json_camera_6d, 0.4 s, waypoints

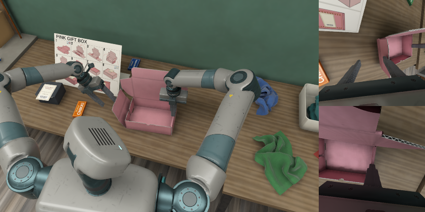R 72 38 1369, 3 62 79, 98 13 -15, 0. L -268 -20 1408, 51 60 61, 83 -19 -52, 86. Base. Camera 1972, -3 -62 -79
{"right": {"position": [0.072, 0.038, 1.369], "rotation": [0.197, -0.775, 0.601, 0.980, 0.135, -0.147], "gripper": 0.000}, "left": {"position": [-0.268, -0.020, 1.408], "rotation": [0.197, -0.777, 0.598, 0.835, -0.187, -0.518], "gripper": 0.086}, "base": [0.000, 0.000, 0.000]}

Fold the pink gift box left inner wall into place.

{"right": {"position": [0.073, 0.042, 1.375], "rotation": [0.197, -0.774, 0.602, 0.980, 0.135, -0.147], "gripper": 0.000}, "left": {"position": [-0.190, -0.008, 1.399], "rotation": [0.199, -0.775, 0.599, 0.833, -0.188, -0.520], "gripper": 0.086}, "base": [0.000, 0.000, 0.000]}
